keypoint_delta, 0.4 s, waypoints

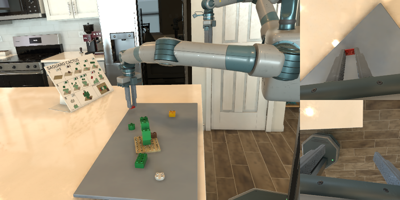R 358 261 1630, 0 100 0, 36 0 93, 128. L -132 481 1247, -1 100 0, 72 0 69, 24. Base. Camera 537, -2 35 94, 100 7 0

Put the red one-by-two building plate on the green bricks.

R500500499500499501500499501 L532425353487500479516500519 B500500500
